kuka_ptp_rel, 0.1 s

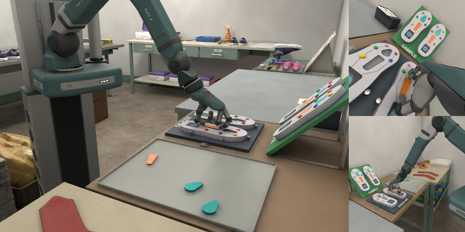R joints -29 40 109 -5 6, 553 291 30, -4 5 -100, 91 41 -2, 32, tips 16 15 108, 16 79 109, 6 45 63. Torso joints 624. Camera 1171 -352 388, -74 58 -34, 62 79 0

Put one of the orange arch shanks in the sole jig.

GRIP(16.8)
SET_thumb({thumb_x -0.2, thumb_y -5.0, thumb_z 1.0})
SET_index({index_x -0.1, index_y 4.9, index_z 1.3})
